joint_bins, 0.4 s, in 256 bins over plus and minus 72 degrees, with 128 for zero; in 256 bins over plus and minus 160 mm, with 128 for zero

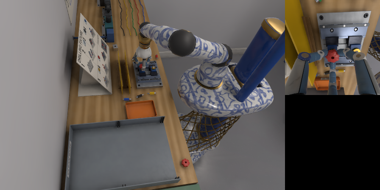R joints -28 58 -75 121 67 63 130, 401 -181 81, 0 0 -100, -83 55 0, 29, tips 0 -22 145, 20 11 146, -19 12 146. Torso joints 591. Base. Camera 607 651 910, -16 -59 -79, -98 17 7

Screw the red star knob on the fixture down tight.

127 133 124 128 131 133 159 26 128 128 128 128 128 128 128 128 128 127 128 128 128
